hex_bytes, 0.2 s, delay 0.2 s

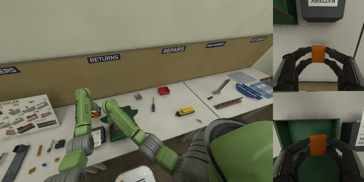R -153 695 312, 0 100 0, -96 0 -29, 39, tips 19 -28 146, 18 27 145, -18 26 145, -18 -29 146. L -351 694 409, 0 100 0, -96 0 -28, 31, tips 18 23 145, 18 -24 145, -18 -24 146, -18 23 145. Base. Camera 807, 0 71 71, 100 0 0

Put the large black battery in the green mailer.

7FF80093680A7E87E0D0F800800800800800800800800800800800800800800800800800800DF6800800800800800800800800800800800800800800800
